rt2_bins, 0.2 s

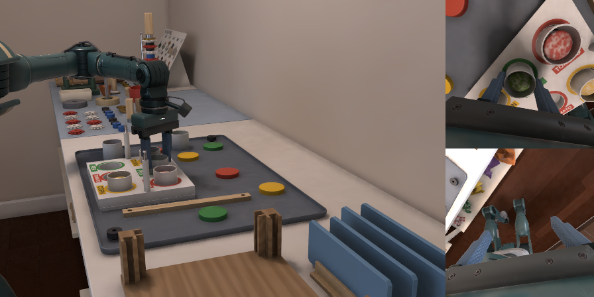R 269 -175 296, -1 0 -100, 0 -100 0, 110. L 373 388 60, 0 0 -100, -42 -91 1, 52. Base. Camera 860 -733 448, -26 92 -29, 96 27 -2

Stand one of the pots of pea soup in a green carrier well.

0 128 128 128 128 128 128 0 128 128 125 128 128 128 141 128 128 128
